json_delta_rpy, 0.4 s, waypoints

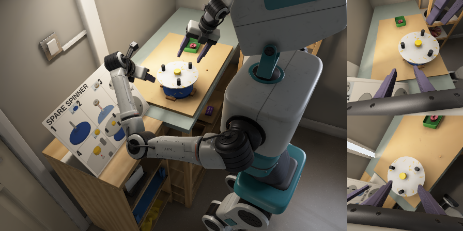R 445 -179 1080, 42 7 -91, -76 -52 -39, 80. L 562 -14 1030, 8 -64 -77, -99 -13 0, 53. Base. Camera -69 655 1783, 40 -54 -74, -83 -55 -5

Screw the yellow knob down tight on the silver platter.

{"done": true}
